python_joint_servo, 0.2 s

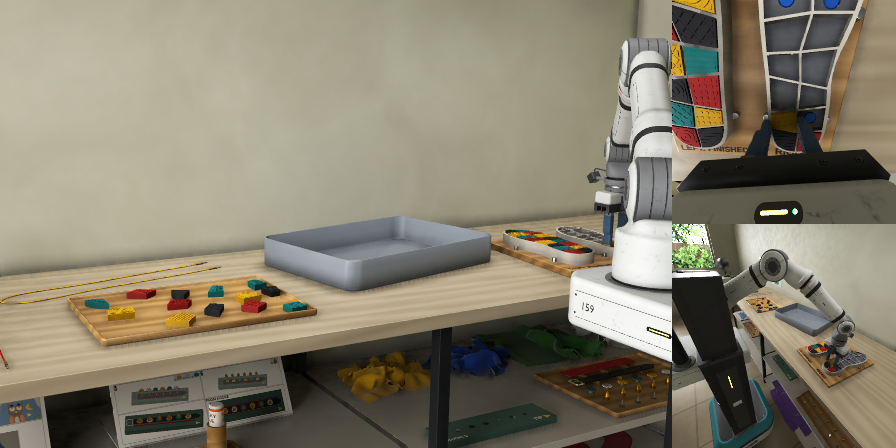R joints 130 52 78 0 50 -44, -359 -494 62, 0 -1 -100, -100 -6 1, 37. Torso joints 507. Base. Camera 1242 1019 492, -46 -87 -19, -88 47 1
arm.servo_j([2.274, 0.906, 1.362, -0.001, 0.866, -0.761])
arm.gripper.move(0.037)
torso.move(0.507)
base.move(0.000, 0.000, 0.000)

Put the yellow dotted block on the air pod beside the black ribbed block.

arm.servo_j([2.274, 0.906, 1.364, 0.000, 0.865, -0.762])
arm.gripper.move(0.052)
